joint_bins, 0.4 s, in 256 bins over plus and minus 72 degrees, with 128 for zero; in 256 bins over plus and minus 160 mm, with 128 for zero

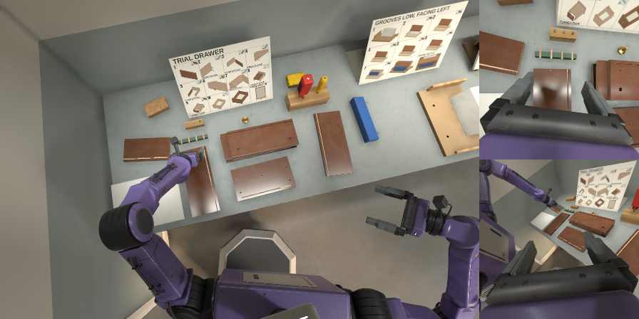R joints 147 115 63 130 112 89 -56, 358 -268 1232, 29 88 -39, 90 -38 -20, 94. L joints 143 23 -5 114 43 9 119, 549 349 955, 53 3 -85, 15 -99 6, 94. Torso joints 802. Base. Camera 274 109 2008, 24 3 -97, 7 -100 -1

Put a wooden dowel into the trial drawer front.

128 128 128 128 128 128 128 255 126 129 137 133 104 160 139 255 128 128 128 128
